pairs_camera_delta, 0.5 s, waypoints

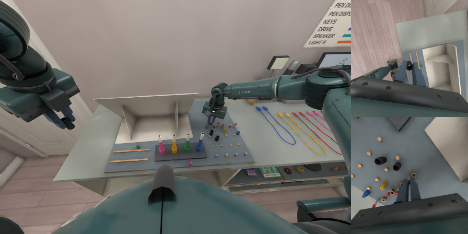R 198 32 665, 0 70 71, -90 -31 31, 7. L -294 9 312, -24 61 75, 35 -67 66, 16. Base. Head -4 46. Camera 557, 0 -70 -71

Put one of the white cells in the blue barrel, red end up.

R: position x=-5 y=-30 z=-44 grip=-3 | L: grip=-16 | base forward=+0 left=+0 turn_left=+0.0 | head pan=+0.1 tilt=+0.0
